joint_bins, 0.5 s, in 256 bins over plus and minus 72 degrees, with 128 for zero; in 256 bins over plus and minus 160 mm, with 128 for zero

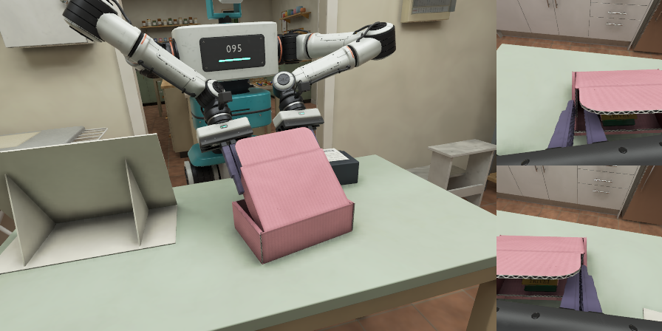R joints 113 23 -134 127 -141 61 125, 486 -99 926, 65 8 -75, 2 -100 -9, 2. L joints 93 30 -112 129 -141 86 121, 465 110 924, 65 5 -76, 18 -98 9, 16. Torso joints 385. Base. Camera 1078 -258 1230, -89 26 -38, 31 95 -7

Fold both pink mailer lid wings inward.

128 128 128 128 128 128 128 0 136 149 133 148 136 127 123 70 128 128 128 128
